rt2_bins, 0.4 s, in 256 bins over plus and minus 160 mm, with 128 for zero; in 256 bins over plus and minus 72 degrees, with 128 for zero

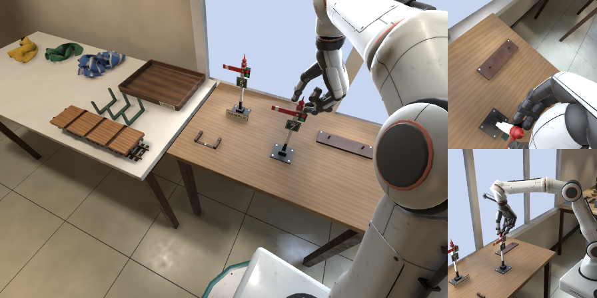R 591 255 288, -8 42 -91, 15 -89 -42, 29, tips 21 41 177, 33 92 178, 9 92 178, -14 57 93, -30 55 83. Base. Camera 5 196 738, 52 31 -80, 52 -85 0

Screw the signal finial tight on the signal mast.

0 129 129 128 129 128 210 199 128 128 128 128 128 128 128 128 128 128 128 128 128 128 128 128 128 128
